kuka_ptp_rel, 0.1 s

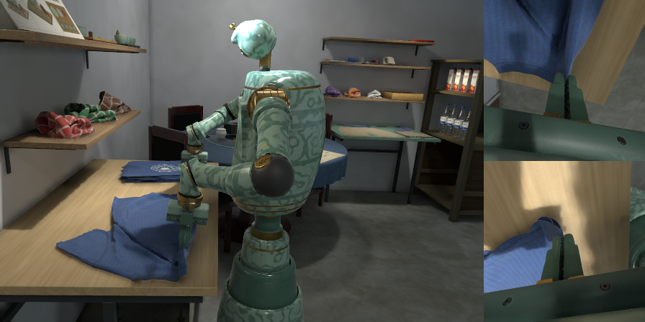R joints 44 68 -72 130 83 -93 0, 306 -279 888, 3 2 -100, -100 0 -3, 2. L joints 1 73 -31 135 75 -91 -8, 278 327 891, 10 0 -99, -99 -2 -10, 3. Torso joints 391. Base. Camera 173 1282 1397, -5 -96 -26, -100 4 5

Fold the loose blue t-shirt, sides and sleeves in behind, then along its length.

R: PTP_REL {A1 2.14, A2 -0.30, A3 0.94, A4 -0.87, A5 3.11, A6 -1.64, A7 -0.51}
R: GRIP(0.0)
L: PTP_REL {A1 2.47, A2 -0.31, A3 0.67, A4 -0.19, A5 1.90, A6 -1.48, A7 -0.03}
L: GRIP(0.2)
